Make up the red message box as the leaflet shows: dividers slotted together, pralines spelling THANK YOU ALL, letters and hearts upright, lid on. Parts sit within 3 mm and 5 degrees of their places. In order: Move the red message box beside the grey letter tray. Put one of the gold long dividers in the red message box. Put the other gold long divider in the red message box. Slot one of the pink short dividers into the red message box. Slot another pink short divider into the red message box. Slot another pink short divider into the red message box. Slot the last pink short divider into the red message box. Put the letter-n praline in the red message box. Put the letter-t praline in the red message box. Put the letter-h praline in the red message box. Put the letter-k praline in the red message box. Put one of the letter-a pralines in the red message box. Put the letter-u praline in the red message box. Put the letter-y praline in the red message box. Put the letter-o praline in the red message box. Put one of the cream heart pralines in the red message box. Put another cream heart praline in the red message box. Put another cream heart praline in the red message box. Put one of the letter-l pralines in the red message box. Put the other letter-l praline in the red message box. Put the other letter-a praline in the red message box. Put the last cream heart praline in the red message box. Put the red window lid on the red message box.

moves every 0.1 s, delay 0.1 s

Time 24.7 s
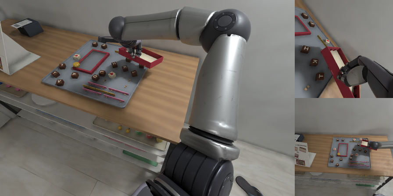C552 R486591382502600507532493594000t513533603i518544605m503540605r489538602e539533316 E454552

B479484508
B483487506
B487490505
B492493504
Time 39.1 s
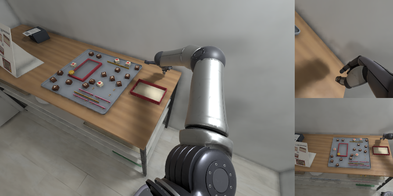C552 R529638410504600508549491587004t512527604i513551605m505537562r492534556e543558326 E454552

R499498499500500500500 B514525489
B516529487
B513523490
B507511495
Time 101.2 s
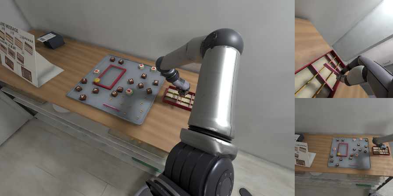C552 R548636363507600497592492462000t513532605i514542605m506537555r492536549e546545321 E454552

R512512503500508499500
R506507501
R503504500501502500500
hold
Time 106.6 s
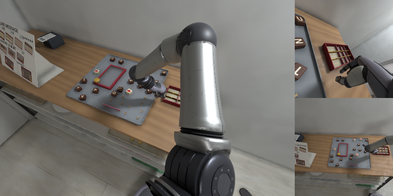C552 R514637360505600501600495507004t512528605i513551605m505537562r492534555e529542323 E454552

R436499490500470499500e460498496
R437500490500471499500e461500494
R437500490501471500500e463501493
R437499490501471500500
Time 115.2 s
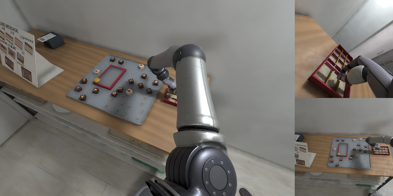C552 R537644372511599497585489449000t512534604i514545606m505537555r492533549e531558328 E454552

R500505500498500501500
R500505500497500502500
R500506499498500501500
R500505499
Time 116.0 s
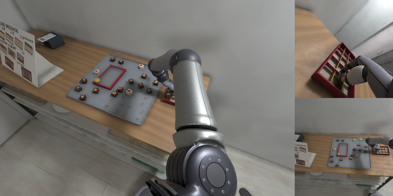C552 R537648372509599494585489449000t512534604i514545606m505537555r492533549e529562329 E454552

R499503499
hold
hold
R500499499
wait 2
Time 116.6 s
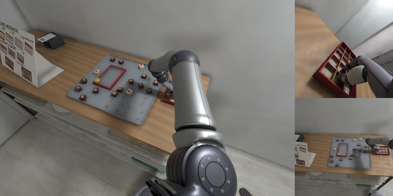C552 R537649372509599494585489449000t513535604i514545606m505537555r492533549e528563329 E454552

hold
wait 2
R500499499t501505498i501494498r500499500
Rt500502499i500498499
R500498499t500499500i500501500r500501500
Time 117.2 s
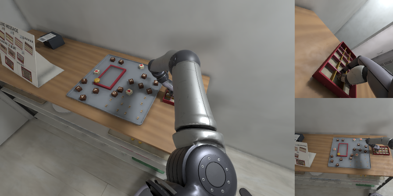C552 R537649372509599494585489449000t512534604i514545606m505537555r492533549e529563329 E454552

Rt500498500i500502500r500501500
R500494499t500497500i499503500
R500488499t500496500i499504500
R499478499t500489500i499511500m500499502r500500503
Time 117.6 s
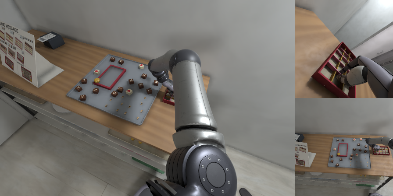C552 R537648372509599494585489449000t512532604i513548606m505537555r492533549e529562329 E454552

R498471500500498500500t500482500i499518500m500500504r500500504
R497473501500494500500t500483500r500500505
R495480504500489500500i500510500m500500502r500500504
R492489507500481500500m500500504
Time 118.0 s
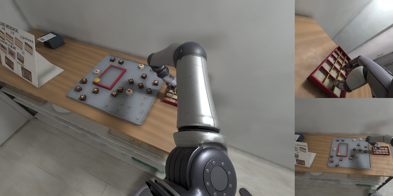C552 R536639373509599495589490455025t512513604i512566606m505537559r492533554e531555327 E454552

R489495510500474501500e499489497
R487498512501469501500e500489497
R486498513501466501500e501489497
R486498514501465501500
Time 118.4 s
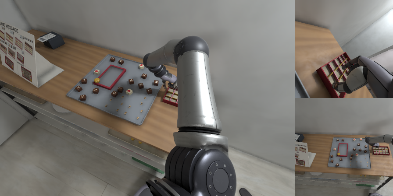C552 R533638377509600498598491484027t512511604i513567606m505537562r492533555e530552326 E454552

R486499514500465501500
R486499514500465502500
R486499514500465502500e506490496
R485499514500465502500r500500501e509492496
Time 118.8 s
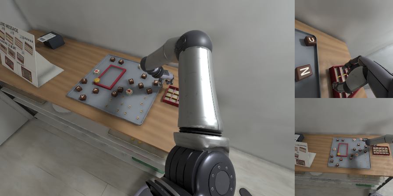C552 R528638383507600502596493528028t512511604i513567606m505537562r492533555e531547325 E454552

R486499513500466501500e510494497
R486499514499466501500e510495497
R486499514499465501500e511496497
R486499514499465501500e512498497
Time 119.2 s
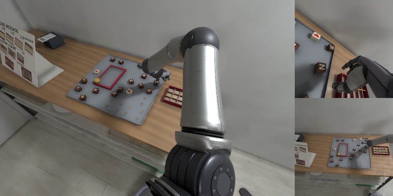C552 R522638388505600503575494566028t512511604i513567606m505537562r492533556e534545324 E454552

R486499513500466501500e513500498
R487499513500469501500
R489500511500472501500
R491504509500477501500
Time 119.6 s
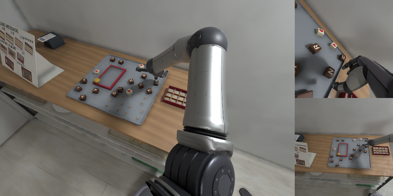C552 R517638393502600504542496591028t512511604i513567606m505537562r492533556e538545323 E454552

R494509506500483500500
R496511504500489500500
R497510502500493500500
R498506501
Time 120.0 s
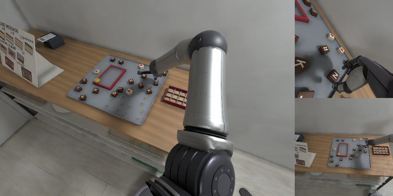C552 R515641396501600504522496597028t512511604i513567606m505537562r492533556e539547324 E454552

R498503500500498500500
R499501500
hold
hold
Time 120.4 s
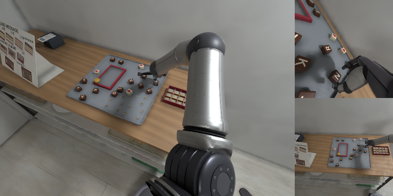C552 R515643396501600504519496598028t512511604i513567606m505537562r492533556e538548324 E454552

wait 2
R500504498t500505500i500495500
R500509498500499501500
R500510499t500505500i500494500
R500506499t500504500i500494500
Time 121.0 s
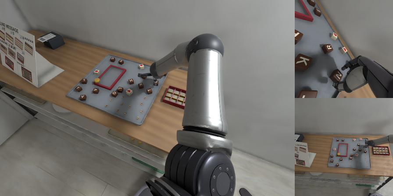C552 R515646396500600503519497598021t512516604i513562606m505537562r492533556e538550325 E454552

Rt500504500i500493500
R500500499t500504500i500493500
Rt500504500i500493500
Rt500502500i500496499
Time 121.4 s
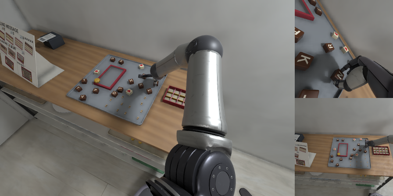C552 R515646396500600504518497598015t512518605i513556606m505537562r492533556e538550325 E454552

R500498499t501505499i501494498m500500498r500500498
R500497499m500500497
R500492499t501508498i501493498r500500497
R500487499t500508499m500500497
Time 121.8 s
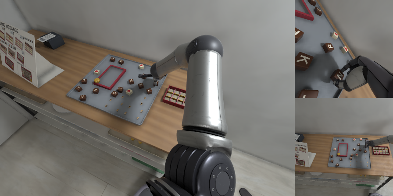C552 R515646396500600503518497598015t513518605i513555605m505537560r492533554e538550325 E454552

R500478498500499499500
R501472498t500507499m500500498r500501498e510485492
R501477498e509488493
R501488498500499500500
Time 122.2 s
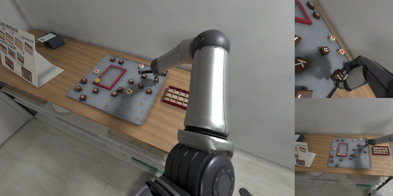C552 R515638396501600504518496598015t512519605i513555605m505537557r492534552e540546323 E454552

hold
hold
hold
R506494496500495500500
R514490492500489500500
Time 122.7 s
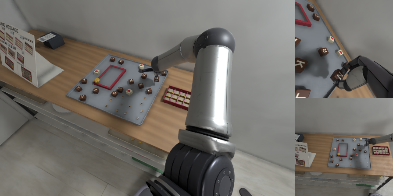C552 R516637396501600503517497599015t512519605i513555605m505537557r492534551e542545322 E454552

R525491486500479500500
R534496480500472500500
R540500477500467500500
R543500475500464500500
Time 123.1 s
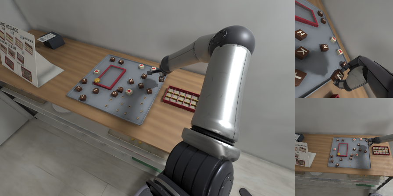C552 R523634392500600503495497600015t512519605i513555605m505537557r492534551e551541317 E454552

R544499474500463500500
R545499474500463500500e496491497
R545499474499463500500e491499504
R544499475499463500500e489506509
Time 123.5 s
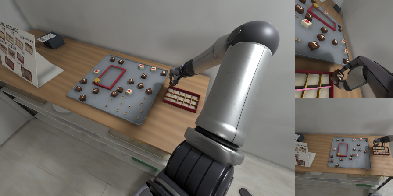C552 R539635383498600504451496587015t512519605i513555605m505537557r492534551e555537313 E454552

R540499477499466500500e494512510
R535499480500470500500e498516510
R527503483500476500500e501519510
R520507487499482500500
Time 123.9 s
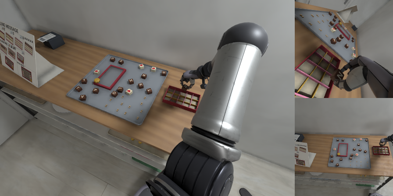C552 R554634375498600503419496558015t512519605i513555605m505537557r492534551e552540316 E454552

R513510491499488500500
R508510494499493500500
R504507496500496500500
R502503498
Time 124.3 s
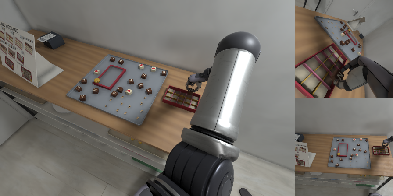C552 R561638371497600501409497542015t512519605i513555605m505537557r492534551e554546318 E454552

R500501499500499500500
hold
hold
hold
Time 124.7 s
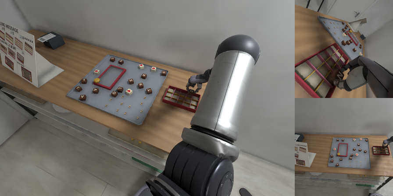C552 R561639371497600501409497541015t512519605i513555605m505537557r492534551e554547318 E454552

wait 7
R498504500500500499500
R497509500499501498500
R498515499
R499518499
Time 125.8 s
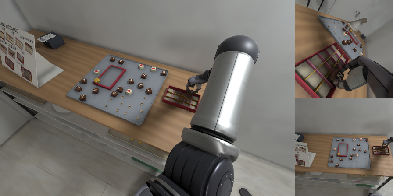C552 R561640371498600501409498541015t512519605i513555605m505537557r492534551e554547319 E454552

R499515499500500499500
R499510499
hold
R499501499
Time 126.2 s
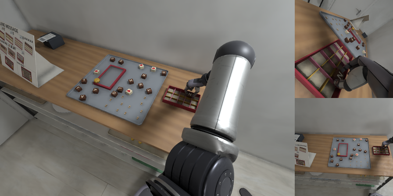C552 R561646371499600500409499541015t512519605i513555605m505537557r492534551e555551319 E454552

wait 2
Rt500504499i500497499
Rt500499500i500500501
Rt500498500i500501500
R500498499t500497500i500502500
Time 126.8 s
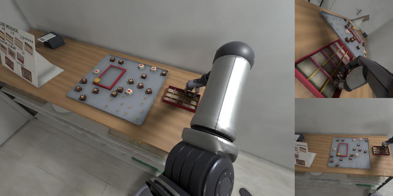C552 R561647371499600500409499541016t512518605i512556606m505537557r492534551e555551319 E454552

R500494499t500496500i500504499
R499488500t500493500i500510500m500500501r500500501
R498479500t500495500m500500502r500500503
R495473500500499500500t500498500m500500504e494483497
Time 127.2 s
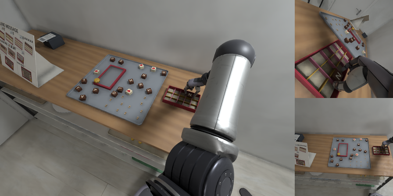C552 R561644371499600500409499541025t512512605i513563606m505537557r492534551e555550319 E454552

R488478501500495500500m500500504r500499503
R478489502500491500500
R462497504500486500500m500500502
R448499507500481501500r500500501
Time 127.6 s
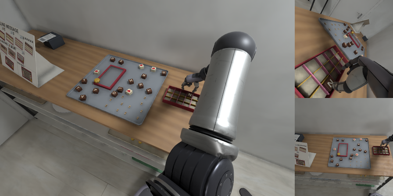C552 R556638372499600500406499535027t512511605i513566606m505537562r492533555e552545319 E454552

R438499508500477501500
R435499508500475501500e476509511
R433499508500474501500
R434499509501475501500
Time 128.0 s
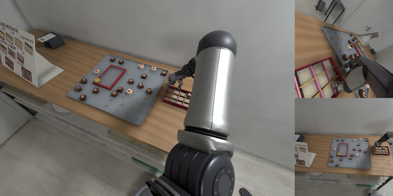C552 R531638376498600500400498502027t512511605i513566606m505537562r492534556e541547323 E454552

R439499508500477501500
R445500506500479501500
R456504504500483502500
R467509503500488502500
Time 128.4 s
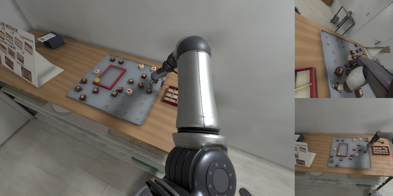C552 R511638378498600499403497475027t512511605i513566606m505537562r492534556e529553327 E454552

R479511502500492501500
R487510501500495500500
R493507500501497500500
R496503499
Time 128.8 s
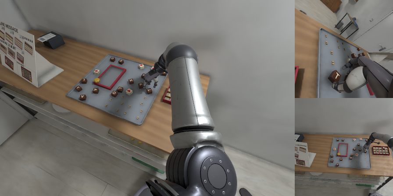C552 R505642379497600498405497468027t512511605i513566606m505537562r492534556e525559328 E454552

R498501499
hold
hold
hold
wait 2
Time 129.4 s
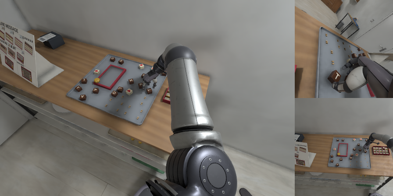C552 R504643379497600499406497467027t512511605i513566606m505537562r492534556e525560328 E454552

hold
hold
R500498498
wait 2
R500499499
hold
R500500499t500505500i500495500
R501505499
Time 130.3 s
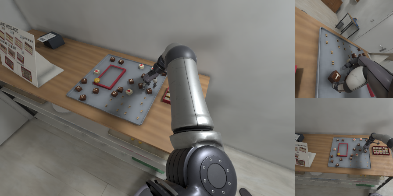C552 R504642379497600499406497467027t512511605i513566606m505537562r492534556e525559328 E454552

R501509499t500505500i500494500
R501509499t500505500i500493500
R500506499t500505500i500493500
R500503499500499500500t500505500i500493500
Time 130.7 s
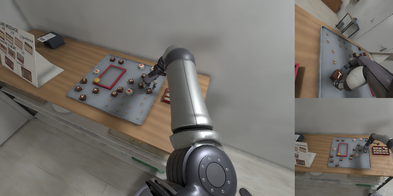C552 R504645379497600499406497467018t512517605i513560606m505537562r492534556e525562329 E454552

Rt500502500i500497500
Rt501504499i501494498m500500499r500500499
Rt501505499i501493498m500500497r500500498
R500498499t501508498i501491498r500500497
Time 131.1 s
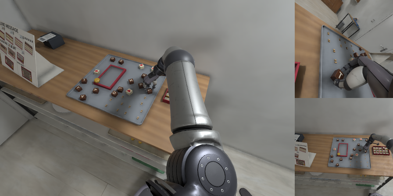C552 R504646379497600499406497467015t512519605i513556606m505537562r492534555e525563329 E454552

R500496499i501493499m500500497
R500492499t500507499m500500497r500500498e505495499
R500487499i501492498r500501498
R500478499500501500500
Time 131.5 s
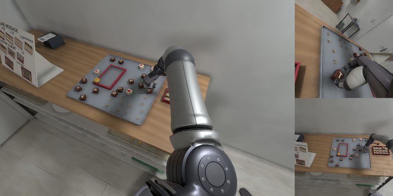C552 R505645379497600499406497466014t513519605i513556606m506537558r492534552e525562329 E454552

R500472499500502500500
R500477499
hold
hold
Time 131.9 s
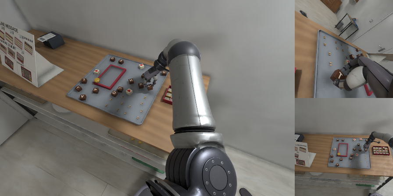C552 R505636380497600499405497468015t512519605i513555606m506537557r492535551e526555328 E454552

hold
R502493499500505501500
R505488498500512502500
R511489498500521502500
